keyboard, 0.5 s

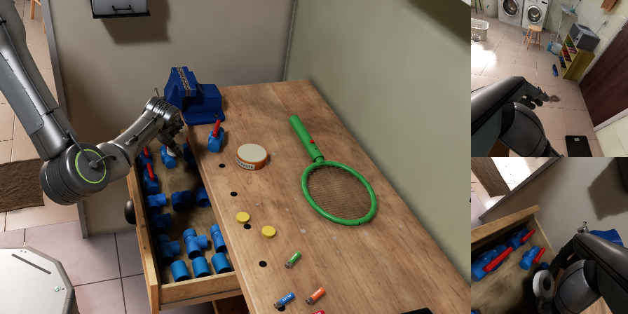R -121 910 1176, 38 91 19, -43 0 90, 27, tips 17 26 148, 18 87 149, 7 54 75, -12 51 67, -26 50 60. L -765 753 1754, 74 65 19, 41 -22 -88, 114, tips 18 13 147, 25 -124 148, 5 -124 149, -15 -125 145, -33 -123 122. Camera 1058, 4 62 78, 100 -7 0

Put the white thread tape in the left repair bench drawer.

R> f18 w1 q1 x15
